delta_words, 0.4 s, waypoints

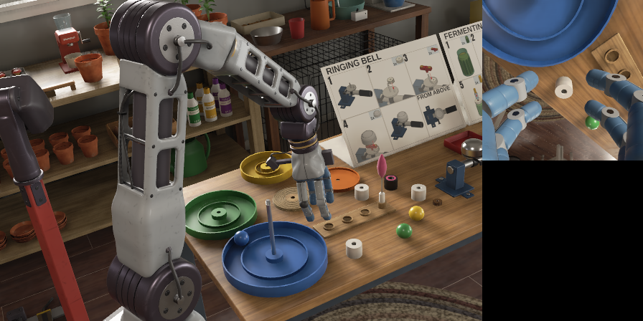R 90 707 1056, 15 99 -4, 22 1 97, 47, tips 18 -32 146, 18 32 146, -18 32 146, -18 -32 146. Base. Camera 835, -6 48 88, 99 12 0

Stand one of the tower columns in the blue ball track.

R right 49 down 67 near 12 tipnear 1 ccw 8 tipright 7t500500500i500500500m500500500r500500500
